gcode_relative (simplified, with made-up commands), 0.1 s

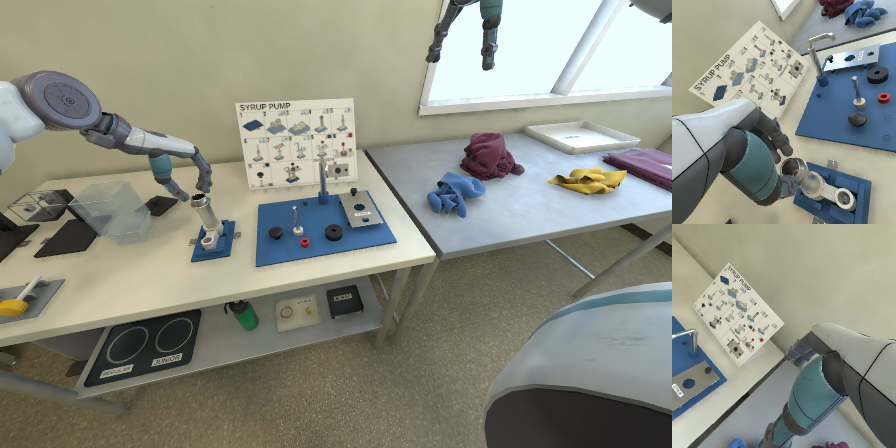R 600 -620 411, 0 0 -100, 100 0 0, 119, tips 21 -14 152, 30 130 154, 6 130 155. L 818 4 156, 0 0 -100, -42 91 0, 29, tips 22 -33 153, 34 -83 155, 9 -82 154. Base. Camera 220 -45 479, 62 -40 -68, -54 -84 0

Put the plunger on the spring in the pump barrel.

T2 G91 G1 X-0.5 Y-0.8 Z5.5 A0.0 B0.0 C0.0 S29.7
